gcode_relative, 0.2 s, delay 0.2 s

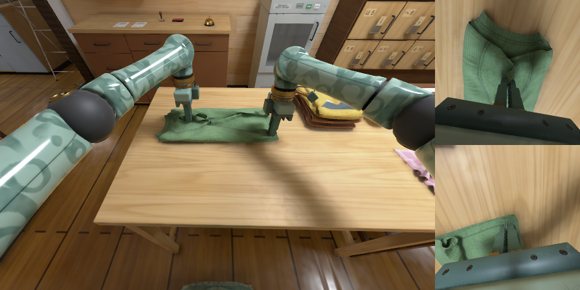R 604 -189 22, -21 3 -98, -98 -4 20, 4. L 670 105 33, -9 -1 -100, 100 -1 -9, 5. Base. Head 0 50. Camera 213 0 416, 64 0 -77, 0 -100 0

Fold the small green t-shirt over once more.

T1 G91 G1 X0.0 Y0.0 Z0.0 A0.0 B0.0 C0.0 S6.0
T2 G91 G1 X0.0 Y0.0 Z0.0 A0.0 B0.0 C0.0 S6.6
